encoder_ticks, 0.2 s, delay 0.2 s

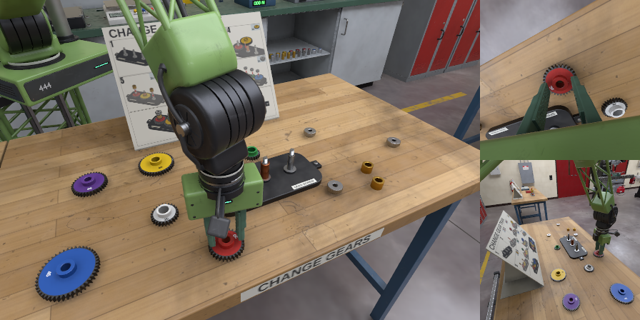R joints 15 53 93 0 34 31, 904 -230 872, 0 0 -100, -72 -69 0, 39. Torso joints 707. Base. Camera 1079 -484 1279, -39 69 -61, 87 48 -2
2222,2648,3107,2047,2437,2402,39,707,0,0,2048

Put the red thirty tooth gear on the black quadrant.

2222,2656,3108,2047,2428,2402,39,707,0,0,2048
